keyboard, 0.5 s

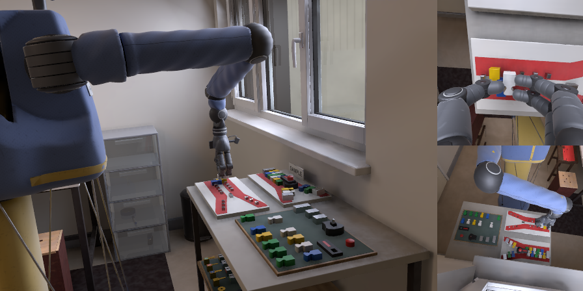R -17 472 1582, 0 100 0, 25 0 -97, 16, tips 0 -22 159, 15 17 160, -15 16 160. Camera 537, -2 21 98, 100 7 0

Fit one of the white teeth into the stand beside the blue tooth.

> f9 x15
